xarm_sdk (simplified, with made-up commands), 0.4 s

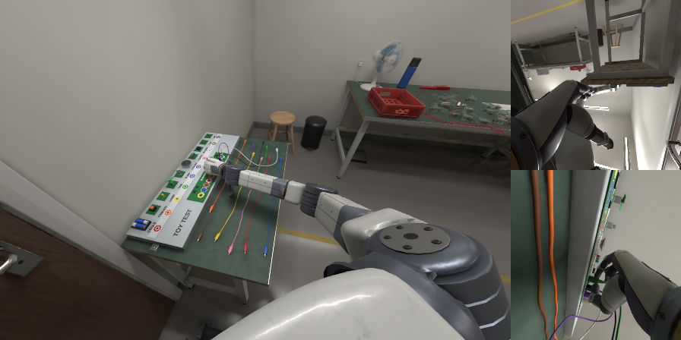R 765 -179 798, 81 -39 -44, 45 89 5, 4, tips 16 33 106, 19 60 108, 7 45 63, -10 42 56, -22 42 51. L 92 277 676, 68 -20 70, -24 85 47, 96, tips 15 12 123, 21 -106 124, 4 -106 125, -13 -107 122, -28 -104 102. Base. Head -30 44. Camera 121 -40 1375, 62 -35 -70, -50 -87 0
right.set_servo_cartesian([764.6, -179.0, 797.5, 173.5, 63.8, 147.2])
right.set_gripper_position(40)
right.move_thumb(15.5, 32.6, 106.3)
right.move_index(19.1, 59.5, 108.0)
right.move_middle(6.6, 44.6, 63.1)
right.move_ring(-10.0, 42.3, 56.1)
right.move_little(-21.8, 41.8, 51.0)
left.set_servo_cartesian([92.2, 277.5, 675.9, 33.9, 32.3, 35.4])
left.set_gripper_position(850)
left.move_thumb(15.0, 12.0, 123.1)
left.move_index(21.1, -105.7, 124.2)
left.move_middle(4.0, -106.2, 125.3)
left.move_ring(-12.5, -106.9, 121.5)
left.move_little(-28.2, -104.4, 102.2)
base.move(0.0, 0.0, 0.0)
head.move(-29.7, 44.5)

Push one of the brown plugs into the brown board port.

right.set_servo_cartesian([755.9, -174.0, 812.0, 173.7, 63.5, 147.6])
right.set_gripper_position(94)
right.move_thumb(16.7, 29.2, 106.4)
right.move_index(17.0, 65.0, 107.8)
right.move_middle(6.6, 43.6, 72.8)
right.move_ring(-9.9, 40.4, 62.2)
right.move_little(-21.0, 38.9, 58.3)
left.set_servo_cartesian([92.0, 277.6, 675.9, 33.9, 32.3, 35.4])
head.move(-29.6, 44.5)
